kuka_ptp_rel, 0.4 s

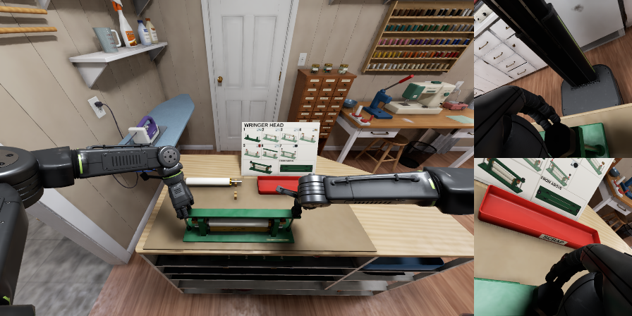R joints 100 51 -121 126 54 -76 115, 448 -207 166, -13 10 -99, 84 -51 -17, 41, tips 13 13 104, 20 65 105, 6 66 105, -8 33 55, -18 33 50. L joints 99 44 -119 94 124 -75 -113, 449 200 166, 13 6 -99, 86 49 15, 41, tips 12 -12 104, 20 -66 106, 5 -66 106, -8 -34 56, -18 -33 50. Torso joints 809. Base. Camera 139 1 668, 76 1 -65, 1 -100 0

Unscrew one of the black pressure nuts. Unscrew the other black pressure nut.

R: PTP_REL {A1 9.38, A2 -13.95, A3 -11.31, A4 -9.67, A5 24.73, A6 0.07, A7 35.45}
R: GRIP(40.3)
L: PTP_REL {A1 8.28, A2 -10.18, A3 -12.27, A4 2.33, A5 -3.40, A6 -2.42, A7 -31.88}
L: GRIP(40.5)
